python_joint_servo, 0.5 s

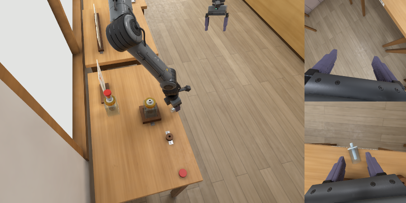R joints 57 58 -115 81 -22 -2 -120, 397 -386 63, 16 20 -97, 78 -62 0, 55. L joints 69 41 -90 109 -53 -21 -130, 467 69 296, 24 -39 -89, -96 6 -28, 94. Torso joints 652. Base. Camera 485 -956 944, -21 51 -83, 92 39 1
right.servo_j([1.000, 1.007, -2.006, 1.419, -0.392, -0.040, -2.096])
right.gripper.move(0.055)
left.servo_j([1.210, 0.711, -1.577, 1.899, -0.926, -0.362, -2.266])
left.gripper.move(0.094)
torso.move(0.652)
base.move(0.000, 0.000, 0.000)

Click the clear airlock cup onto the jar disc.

right.servo_j([1.015, 0.997, -2.029, 1.402, -0.393, 0.000, -2.202])
